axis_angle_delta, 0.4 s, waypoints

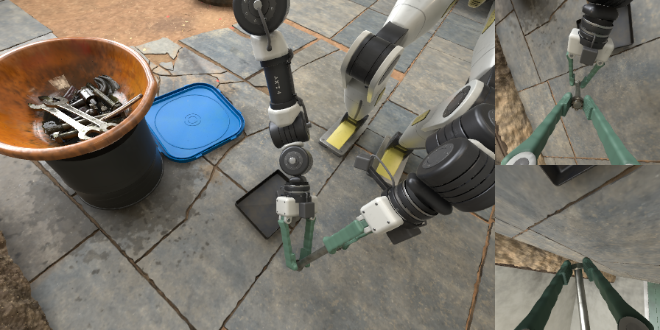R 575 14 114, 62 57 -54, -78 54 -33, 23. L 538 45 256, 27 -19 -95, -82 48 -33, 23. Camera 792 -37 747, -47 -29 -83, -62 78 8

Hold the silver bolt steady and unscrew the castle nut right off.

right position: 0.0 0.0 0.0; rotation: -0.80 0.19 -0.56 0.2; gripper: 0.0
left position: 0.0 0.0 0.0; rotation: -0.18 0.92 -0.34 0.2; gripper: 4.1
